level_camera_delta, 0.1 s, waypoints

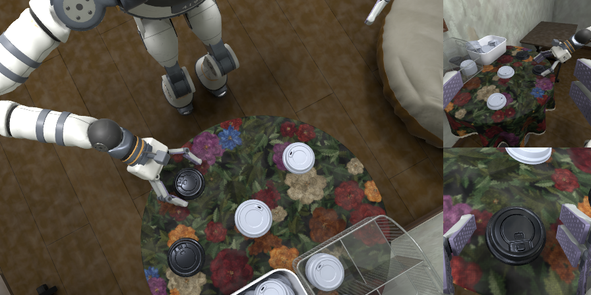R -89 930 101, 70 63 -35, -35 -13 -93, 96. L 199 650 389, -48 22 -85, -86 4 50, 120. Camera 1663, -1 98 19, 100 1 0

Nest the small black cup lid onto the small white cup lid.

R500504500500500500500 L500500500
